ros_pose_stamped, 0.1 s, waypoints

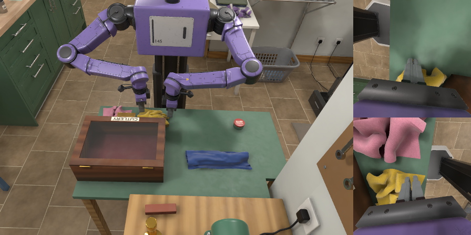R 316 -140 32, 0 0 -100, -98 -20 0, 8. L 334 4 18, 0 -8 -100, 100 1 0, 2. Base. Camera 1200 9 931, -68 2 -73, -1 100 4
right_pose: {position: {x: 0.3165, y: -0.1398, z: 0.0322}, orientation: {x: 0.774, y: -0.633, z: 0.001, w: 0.001}}
right_gripper: {position: 0.0081}
left_pose: {position: {x: 0.3343, y: 0.0043, z: 0.0176}, orientation: {x: 0.703, y: 0.710, z: -0.028, w: 0.025}}
left_gripper: {position: 0.0022}
base: {forward: 0.0000, left: 0.0000, turn_left: 0.000}

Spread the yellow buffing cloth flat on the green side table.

right_pose: {position: {x: 0.3145, y: -0.1438, z: 0.0362}, orientation: {x: 0.834, y: -0.552, z: 0.001, w: 0.000}}
right_gripper: {position: 0.0141}
left_pose: {position: {x: 0.3343, y: 0.0055, z: 0.0186}, orientation: {x: 0.703, y: 0.711, z: -0.030, w: 0.027}}
left_gripper: {position: 0.0047}
